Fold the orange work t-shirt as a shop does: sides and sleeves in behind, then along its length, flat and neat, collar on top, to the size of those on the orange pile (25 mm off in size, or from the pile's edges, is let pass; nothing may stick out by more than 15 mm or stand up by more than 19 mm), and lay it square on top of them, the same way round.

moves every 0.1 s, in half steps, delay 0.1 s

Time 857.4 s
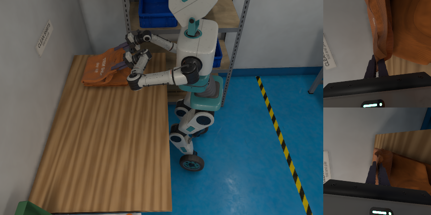C550 R408794637410544499544590501008e534802644 L409794584410544499544590501007e458753512

R527536501500500496500e532512494 L526534499
R524534500 L524532500
R520530500501500497500 L522530501499500498500
R518528501 L521528501
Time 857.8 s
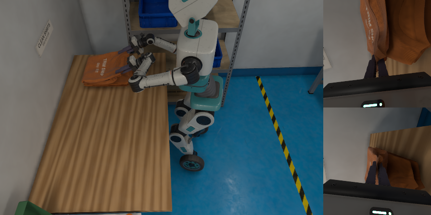C550 R414802637411546499546589501008e542804643 L415802584411545499545589500007e459758513

R518528501 L518528501501500497500
R518526501499500498500 L516526501e504508505
R516524501 L516524501501500497500
R512524501 L512522501
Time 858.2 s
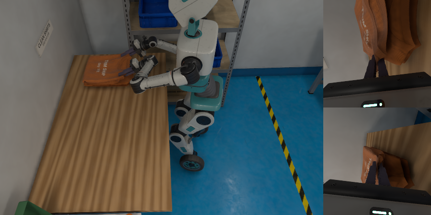C550 R418808637411547499547589500008e547805643 L419808584411546499546589500007e461761514

R509522500 L509524500
R509520500501500497500 L509520500
R507516501 L506516499
R504510500
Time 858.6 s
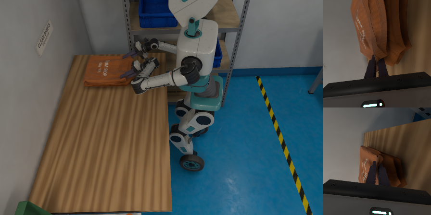C550 R421813637412547499547588500008e551805643 L421813584412547499547588501007e462763515

hold
hold
hold
hold
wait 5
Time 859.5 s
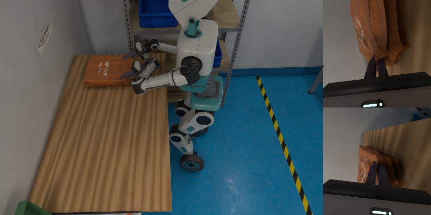C550 R421814637412547499547588500008e552805643 L422814584412547499547588501007e462764514

R496496500500500500510 L500498500499500498511
R493494499501500502520 L498494501500500500521
R497492499 L498490501
R500492500500500500526 L498490501500498500527
R500492500 L501494502
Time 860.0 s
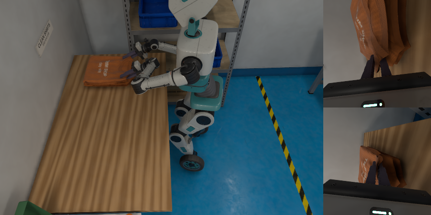C550 R421813637412547499547588501017e551805643 L421813584411547499547589500027e462763514

R500494500499500498503 L503496501499500498503
R507494501 L507494501
R513496500e512502497 L513496500
R521498501e520504495 L522498501
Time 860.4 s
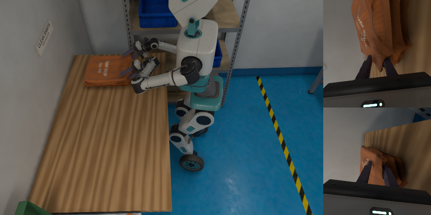C550 R421811637412547499547588500037e551805643 L422811585412547499547588500037e462763515

R527498501500500500503 L529498500500500500503
R529498502 L529498500
R531498501 L529498502
R529498500 L529498502
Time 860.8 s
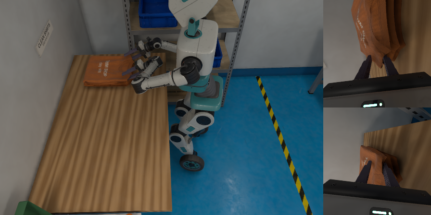C550 R427811637412547499547588500040e556806643 L428811585412547499547588500040e462764516

R527498501 L528500503
R525500502 L528500503
R525500502501500497500 L527498501499500498500e502500510
R524498500 L524498500501500497500e501498506
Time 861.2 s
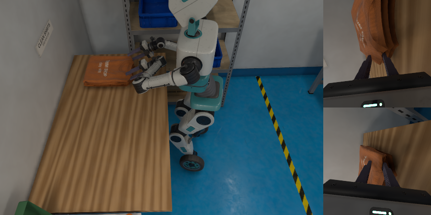C550 R433811637412547499547588500040e563805644 L434811585412547499547588500040e464766518

R524496500 L522496496
R525482502499500498500 L523484494499500498500e495488504
R525468502 L523466492499500498500e475430523
R518452501501500497500e490500507 L519450489501500497500e466390531
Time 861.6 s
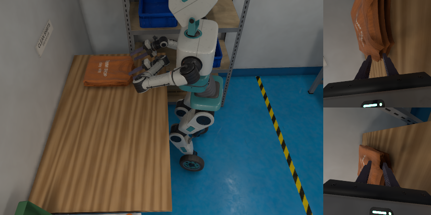C550 R439808637413549499549587501040e567804645 L440809584413549499549587500040e464765519

R513440500501500497500e472502511 L513440485e474390525
R502432499e461500516 L504434489e483404517
R493430499499500503500e450496516 L495430494498498501500e491414509
R487424500e439494515 L486424493499498503500e495406503
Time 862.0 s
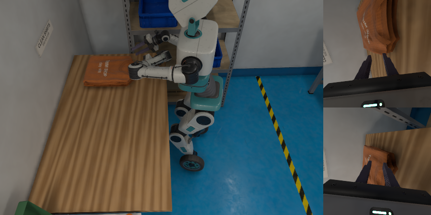C550 R442796637413550499550587501040e562804647 L443796582413549500549587501040e458742524

R482418499500500504500e423490516 L481418491499500503500e501390497
R477414498e415486517 L477414489500500504500e509380491
R475418498499500503500e412478514 L477416489e517382485
R476422500500498504500e417474512 L475420489499498503500e525392482
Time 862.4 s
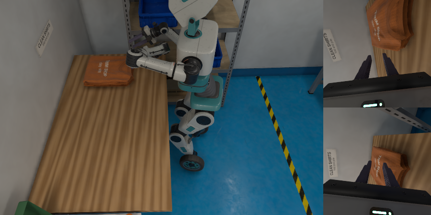C550 R438778637412547499547588500040e546802651 L439778580412547499547588500040e458718523

R478428499e425472510 L477428489500498504500e530406479
R480438500500500504500 L481440491500500504500e528424480
R484452499 L485452492e520452482
R491474500 L491472495
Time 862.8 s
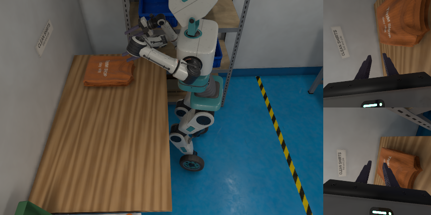C550 R433762637411545499545590501040e529796654 L434762578410545499545590500040e464697519

hold
R500500500
hold
hold
hold
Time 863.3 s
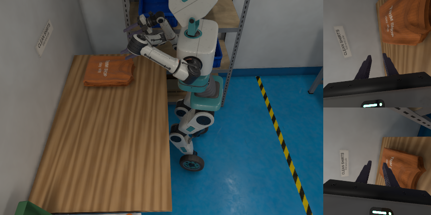C550 R432758637410544499544590500040e526794654 L433758577410544499544590500040e465694517

hold
L503502501
hold
L500500500
hold
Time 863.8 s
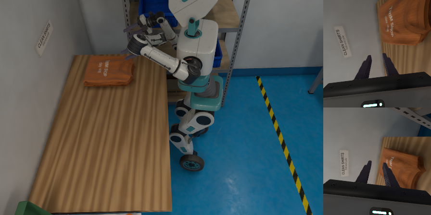C550 R432758637410544499544590500040e526794654 L433759577410544499544590500040e465695518

hold
hold
hold
hold
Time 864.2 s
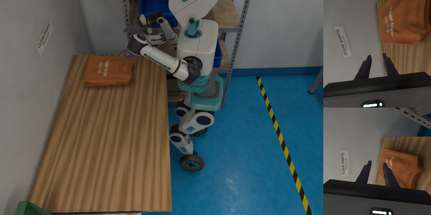C550 R432758637410544499544590500040e526794654 L433759577410544499544590500040e465694517

hold
hold
hold
hold
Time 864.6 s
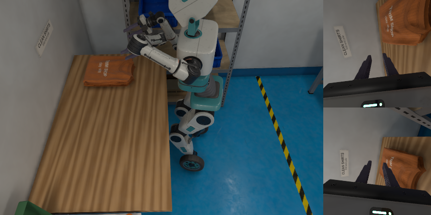C550 R432758637410544499544590500040e526794654 L433759577410544499544590500040e465694517

done
